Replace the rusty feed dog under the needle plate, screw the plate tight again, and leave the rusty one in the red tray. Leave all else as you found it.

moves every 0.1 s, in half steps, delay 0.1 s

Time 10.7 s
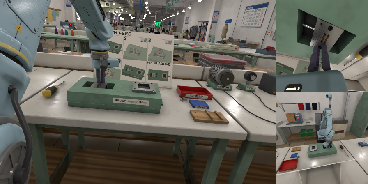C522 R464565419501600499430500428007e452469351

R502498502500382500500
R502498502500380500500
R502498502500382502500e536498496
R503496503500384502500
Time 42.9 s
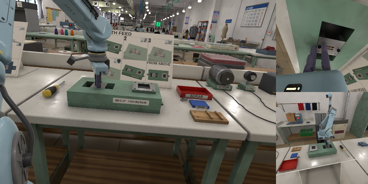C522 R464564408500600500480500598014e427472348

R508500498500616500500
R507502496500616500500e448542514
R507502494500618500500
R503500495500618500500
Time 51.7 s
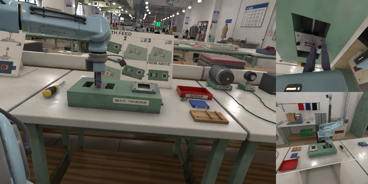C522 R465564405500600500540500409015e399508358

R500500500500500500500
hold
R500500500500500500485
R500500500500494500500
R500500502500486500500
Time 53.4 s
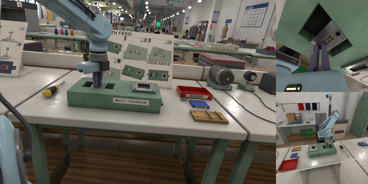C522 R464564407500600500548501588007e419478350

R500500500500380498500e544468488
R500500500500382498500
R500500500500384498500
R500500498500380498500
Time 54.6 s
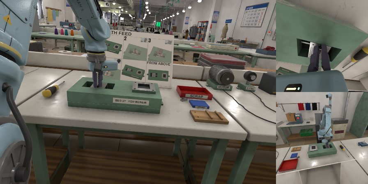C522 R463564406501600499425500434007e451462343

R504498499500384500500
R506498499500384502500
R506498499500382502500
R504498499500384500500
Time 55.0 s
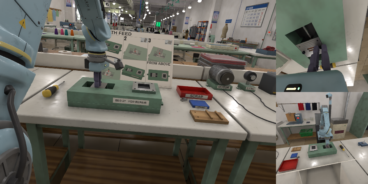C522 R464564405500600499503499400008e461462342

R504498501500384500500e532500497
R504498501500384500500
R504498501500414500500
R502498500500462500500
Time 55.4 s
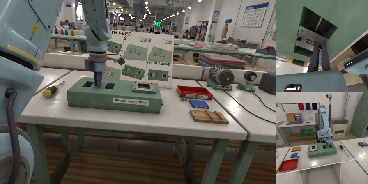C522 R465564406500600500574500433008e468462342

hold
hold
R501498496498548500510
R500498492500596500507
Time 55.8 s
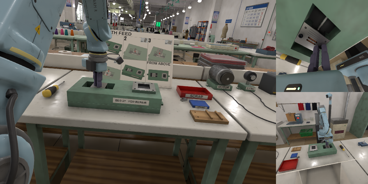C522 R465564406500600500567500426008e467462342

R498498492500614500500
R495500495500616500500
R494502499500614500500
R492500502500616500500
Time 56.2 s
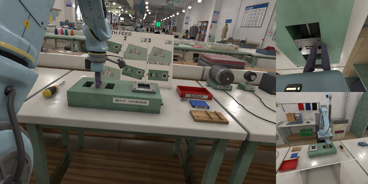C522 R464564405500600500487500401015e459461341

R493500504500616500500e452504505
R493502504500618500500
R493500506500618500500
R497500507500618500500
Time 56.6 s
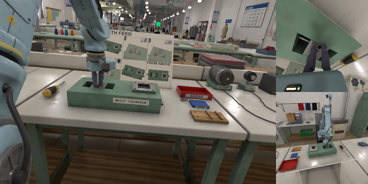C522 R463564405500600499414500449015e450462343

R497500507500616500500
R499500506500618500500
R502502508500620500500e451516511
R504502507500616500500e449520512
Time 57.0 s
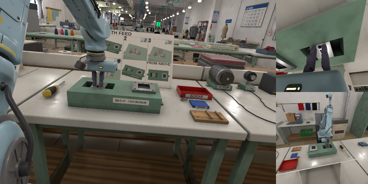C522 R462564407500600500403500524015e443464344

R503500505500616500500
R505500505500618500500
R507500505500618500500
R507502503500618500500
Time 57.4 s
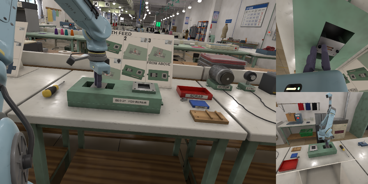C522 R464564408500600500470500595015e430470347

R506502499500616500500
R508502498500618500500e448538516
R508500498500618500500
R505500497500616500500
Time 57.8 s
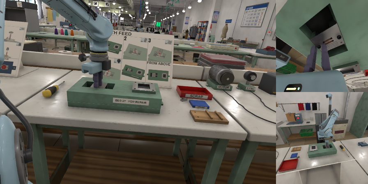C522 R465564408500600499555500583015e420478350

R505500493500618500500
R503502493500616500500
R503502493502618500500
R503502493502616498500e454560515
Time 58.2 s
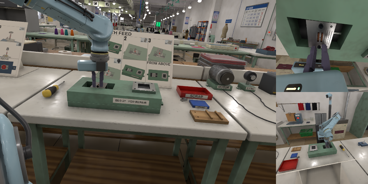C522 R466564407500600500600500508015e410488353

R498500492500614500500
R496500493500618500500
R497500495500618500500
R493502497500612500500
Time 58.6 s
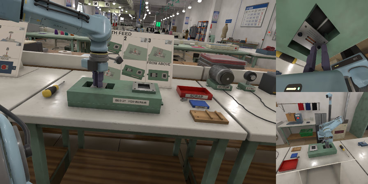C522 R465564405500600500569500428015e401502356

R494502499500578500500
R498500500500530500500
hold
hold
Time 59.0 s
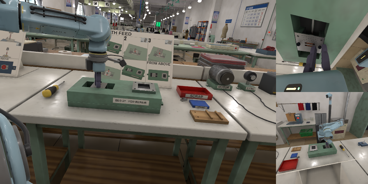C522 R464564405500600500540500408015e399507358

R500502502500490498485
R500500502500476498500
R500500502500440500500
R504498501500404502500
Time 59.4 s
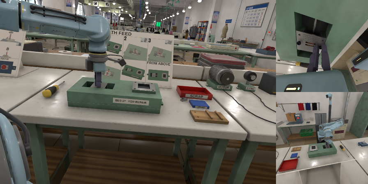C522 R464564406501600500560499420008e400504357

R504498501498386502500e530440487
R502498502498382500500
R502498502500382500500
R502498502500384500500
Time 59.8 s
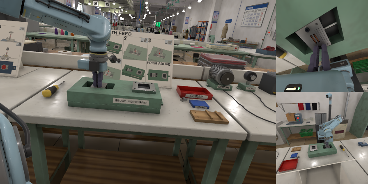C522 R465564407500600500600500495008e407491354

R502498502498384500500
R500498502498382500500
R500498502498380500500
R500498502498380498500
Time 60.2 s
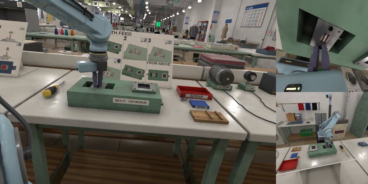C522 R464564407500600500567500574008e418479350

R500498500500384498500
R500498500500384500500e546464487
R500496500500382500500
R500496500500382498500
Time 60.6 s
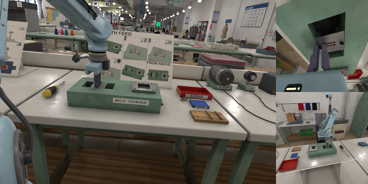C522 R463564407500600500485500599008e428471347

R500496498500382498500
R500496498500382498500
R502496498500382500500
R502496498500380500500
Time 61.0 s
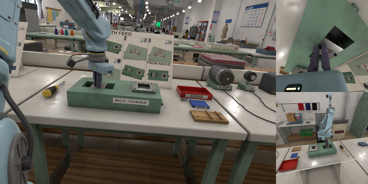C522 R463564407500600499414500552008e439466345

R502496498502380500500e539484489
R502496498502382500500
R503496497502384498500
R503496497502382500500
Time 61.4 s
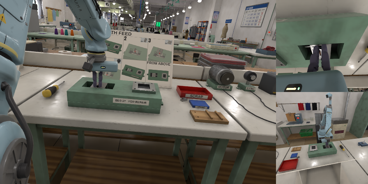C522 R463564406500600499403500476008e446464344

R503496497500384500500
R504496499500382500500
R504496499500382500500
R504496499500384500500
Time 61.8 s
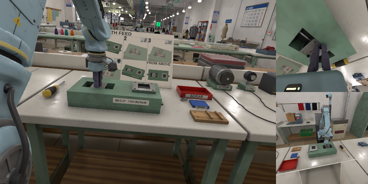C522 R464564405500600499469499405008e457462342

R504494499500386500500
R504498499500384500500e532500497
R504502501500384500500
R502502502500392500500
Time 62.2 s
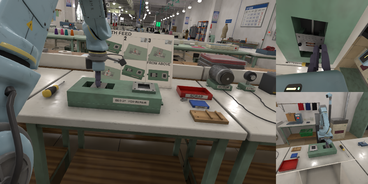C522 R465563405501600500554499416008e465461341

R502500502500434500500
hold
hold
R500500500500500500500
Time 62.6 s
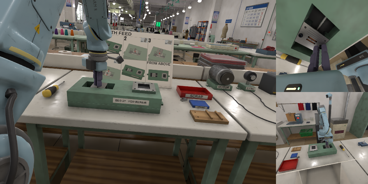C522 R465563406500600500576500435008e468462341

R500500500500500500540
R500500500500500500540
R500500500500500500540
R500500500500500500540
R500500500500500500535
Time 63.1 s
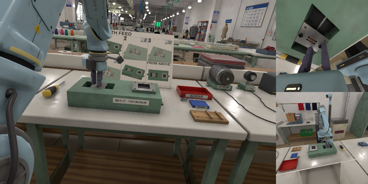C522 R465563406500600500576500435031e468462341

hold
hold
hold
R502500500
R503500497
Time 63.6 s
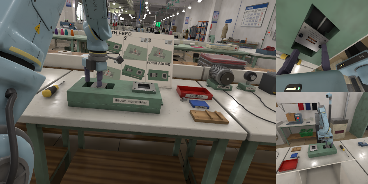C522 R465564406500600500576500435066e468462341

R505500497
R503498497
R500494500500502500500
R498486498500510500500
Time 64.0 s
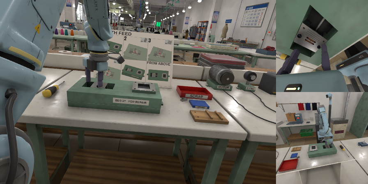C522 R466563405500600500576500435066e468462341

R498480498500526500500
R497480497500558500500
R495484497500590500500
R491488498500604502500
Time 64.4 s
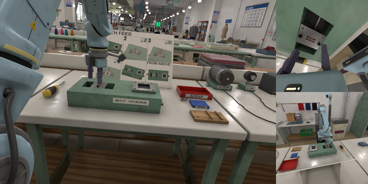C522 R465559405501600500551500414066e464459338

R492490500500610502500
R492490502500610500500
R493492504500612500500e457500502
R495496505500612500500
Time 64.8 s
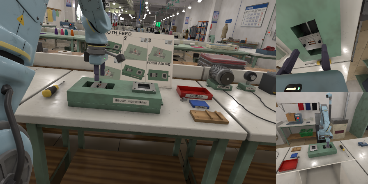C522 R463557405500600500470500405066e456459338

R498500509500610500500
R501500512500610500500
R501500514500610500500
R503502514496612499500
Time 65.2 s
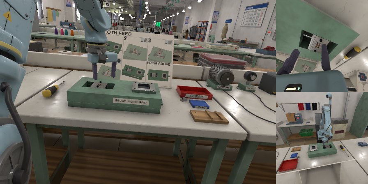C522 R463557407500600500409500459066e449461340

R506502515490612500500
R507502515486610503500
R509500512483608506500e479534535
R511500512480606513500
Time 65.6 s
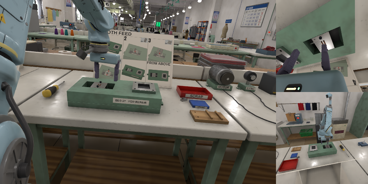C522 R464557410496600493409500541066e444467347

R511502512480606519500
R514500509483606526500
R514500507487604532500
R515502505494602536500
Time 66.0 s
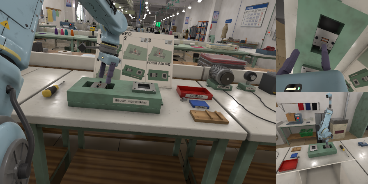C522 R467557412472596491468500595066e448471353

R515502503500602537500e515490493
R515500501508600535500e510478479
R512500499513594532500
R512498497516584527500
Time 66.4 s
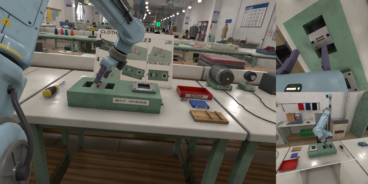C522 R469557413453586518535500594066e450469351

R508500498519576520500
R507500496518570516500
R507502494517566512500e447494483
R505502495518562508500e417512496
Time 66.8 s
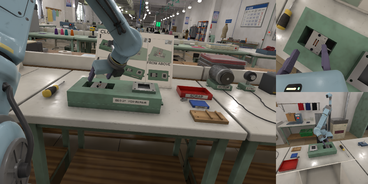C522 R472557413464572559585500552066e443464344

R502502498520560506500
R503500497517556504500
R503502495513546501500e446508488
R499502496508530498500
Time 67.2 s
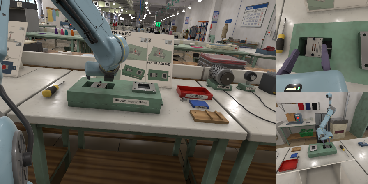C522 R473557413491562578599501511066e428466342

R500500498506516499500
R500502500504508499500
hold
hold
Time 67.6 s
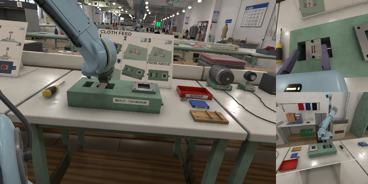C522 R473557412501559581600500499066e424468342

R500500500500500500500
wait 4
R498500500
hold
R498500500
hold
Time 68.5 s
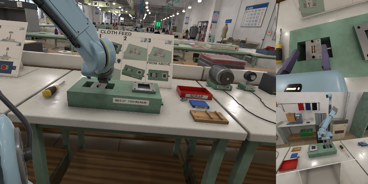C522 R473557412501559581600500499066e424468342

hold
R497514507
R497528515500502500500
R495530515
R495524507
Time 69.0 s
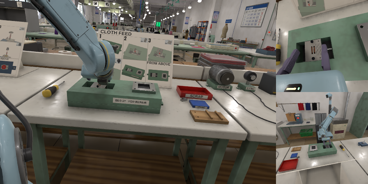C522 R472561414502559581600500498066e422472346

R497520503
R496518501
hold
R500502500
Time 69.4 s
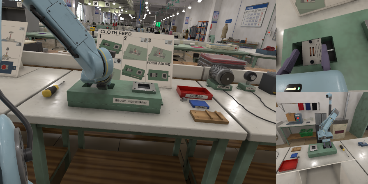C522 R471565415502559581600500498066e421475348

hold
hold
R500500500500500500460
R500500500500500500460
R500500500500500500460
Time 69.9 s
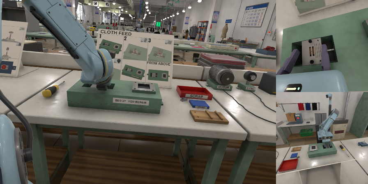C522 R471565415502559581600500498063e421475348

R500500500500500500460
R500500500500500500490
R500500500500500500490
R500496500500500500490
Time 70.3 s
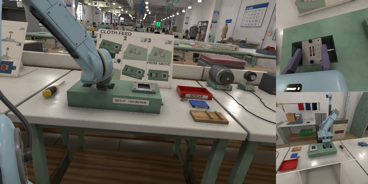C522 R471565415502559581600500498055e421475348

R500482500
R508466498
R537458492
R570460484
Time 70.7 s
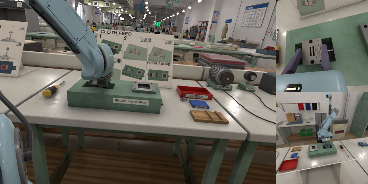C522 R473560415502559581600500498055e422472346

R590472479
R597482478
R604490478
R604492478
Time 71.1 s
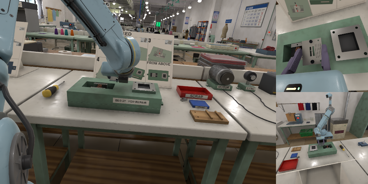C522 R493554410502559581600500498055e437466345

R606494478
R605496476
R605498476e576516518
R605498476e576520518
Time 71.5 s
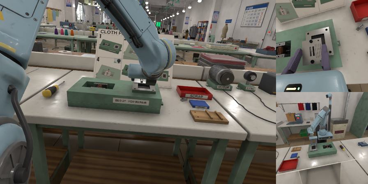C522 R519553404501559581600500498055e459468350

R601500477
R603500476
R603502476
R605504476
